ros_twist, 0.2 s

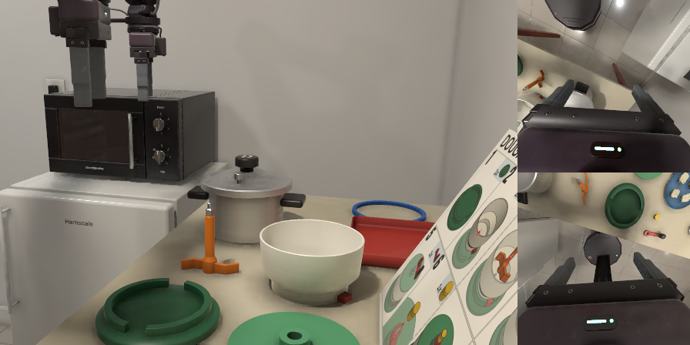R 370 -48 299, 0 0 -100, 0 -100 0, 110. L 416 313 272, 0 0 -100, 0 100 0, 110. Base. Camera 500 -773 357, 14 96 -23, 99 -14 2

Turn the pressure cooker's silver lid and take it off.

right_twist: {linear: {x: 0.008, y: 0.008, z: -0.002}, angular: {x: 0.00, y: 0.00, z: 0.00}}
right_gripper: {position: 0.110}
left_twist: {linear: {x: 0.010, y: 0.010, z: -0.006}, angular: {x: 0.00, y: 0.00, z: 0.00}}
left_gripper: {position: 0.110}
cmd_vel: {linear: {x: 0.142, y: 0.153}, angular: {z: -0.21}}
